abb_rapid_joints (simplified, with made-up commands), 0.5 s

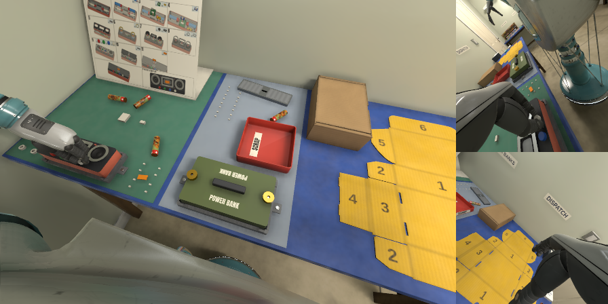R joints -8 75 76 125 95 -112 22, 314 -453 313, 0 0 -100, 100 0 0, 96, tips 15 -12 123, 21 106 124, 4 106 125. L joints 120 115 -115 114 114 -80 -80, 272 448 64, -2 3 -100, -22 98 4, 3, tips 16 -34 125, 16 -58 126, 7 -45 63. Torso joints 251. Base. Head 18 57. Camera 157 22 470, 52 17 -84, 31 -95 0
T_ROB_R: MoveAbsJ [-7.6,74.6,75.8,125.5,94.5,-111.5,22.2], v10, fine, tool0;
T_ROB_R: g_MoveTo 96.0;
T_ROB_R: Set_thumb [15.0,-12.0,123.1];
T_ROB_R: Set_index [21.2,105.6,124.3];
T_ROB_R: Set_middle [4.0,106.3,125.3];
T_ROB_L: MoveAbsJ [120.3,115.0,-115.1,114.2,114.1,-80.4,-79.7], v10, fine, tool0;
T_ROB_L: g_MoveTo 2.5;
T_ROB_L: Set_thumb [16.1,-34.0,124.9];
T_ROB_L: Set_index [15.7,-58.4,125.5];
T_ROB_L: Set_middle [6.9,-44.7,62.9];
Set_torso [251.2];
Set_base [0.0,0.0,0.0];
Set_head [18.1,57.0];

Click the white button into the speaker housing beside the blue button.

T_ROB_R: MoveAbsJ [-7.8,74.4,75.7,125.6,94.4,-111.4,22.2], v10, fine, tool0;
T_ROB_L: MoveAbsJ [121.2,115.2,-113.7,114.6,114.3,-82.4,-78.4], v30, fine, tool0;
T_ROB_L: g_MoveTo 7.1;
T_ROB_L: Set_thumb [16.1,-31.5,124.9];
T_ROB_L: Set_index [14.8,-62.0,125.5];
T_ROB_L: Set_middle [6.9,-44.2,65.4];
Set_torso [252.4];
